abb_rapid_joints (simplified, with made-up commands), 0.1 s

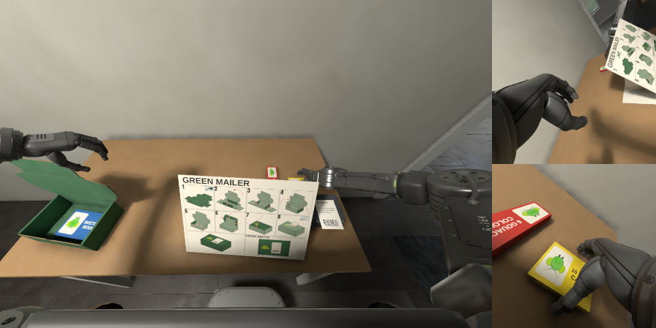R joints 75 47 -119 83 32 -24 87, 569 -262 17, 0 14 -99, 100 -2 0, 81, tips 13 -19 99, 17 97 99, 3 98 101, -10 98 98, -24 95 81. L joints 38 107 -43 108 148 -49 -64, 416 393 343, 17 -20 -97, -62 74 -26, 36, tips 13 -15 104, 18 -63 105, 4 -63 105, -11 -64 102, -23 -66 92. Torso joints 773. Base. Head 0 49. Camera 131 1 661, 66 0 -75, 0 -100 0
T_ROB_R: MoveAbsJ [75.5,47.5,-119.2,83.1,32.4,-24.5,87.0], v10, fine, tool0;
T_ROB_R: g_MoveTo 80.6;
T_ROB_R: Set_thumb [12.7,-19.1,99.0];
T_ROB_R: Set_index [17.4,97.3,99.4];
T_ROB_R: Set_middle [3.2,98.2,100.7];
T_ROB_R: Set_ring [-10.5,98.0,97.6];
T_ROB_R: Set_little [-24.0,95.1,80.5];
T_ROB_L: MoveAbsJ [37.8,107.4,-43.1,108.3,147.7,-49.4,-64.4], v10, fine, tool0;
T_ROB_L: g_MoveTo 35.9;
T_ROB_L: Set_thumb [12.8,-14.7,104.1];
T_ROB_L: Set_index [18.0,-63.2,104.9];
T_ROB_L: Set_middle [3.8,-63.2,105.0];
T_ROB_L: Set_ring [-10.7,-63.9,102.1];
T_ROB_L: Set_little [-23.0,-65.7,92.0];
Set_torso [773.3];
Set_base [0.0,0.0,0.0];
Set_head [-0.1,48.8];

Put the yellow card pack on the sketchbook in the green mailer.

T_ROB_R: MoveAbsJ [74.4,47.2,-118.5,82.4,31.3,-24.4,87.5], v50, fine, tool0;
T_ROB_R: Set_thumb [12.6,-19.0,99.1];
T_ROB_R: Set_middle [3.2,97.7,101.5];
T_ROB_R: Set_ring [-10.5,97.7,97.2];
T_ROB_R: Set_little [-24.0,95.2,80.7];
T_ROB_L: g_MoveTo 35.7;
T_ROB_L: Set_thumb [12.8,-14.4,104.0];
T_ROB_L: Set_index [17.3,-62.7,105.0];
T_ROB_L: Set_ring [-10.6,-63.2,102.0];
T_ROB_L: Set_little [-22.9,-65.7,92.0];
Set_base [0.0,-0.1,0.0];
